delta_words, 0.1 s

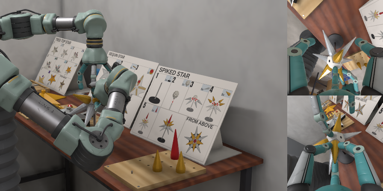R -154 403 1540, -38 45 81, 67 74 -9, 18, tips 0 -17 145, 14 9 145, -15 9 146. L -176 391 1654, 0 100 -5, 86 2 50, 116, tips 0 65 147, 56 -32 147, -60 -34 147. Base. Camera 595, 0 25 97, 100 0 0

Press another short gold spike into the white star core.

R right 1 up 1 near 2 tipaway 0 close 1t500527483i469481475m533481474 L down 11 near 1 tipaway 3 tipleft 1 close 4t500500501i500500500m505503502
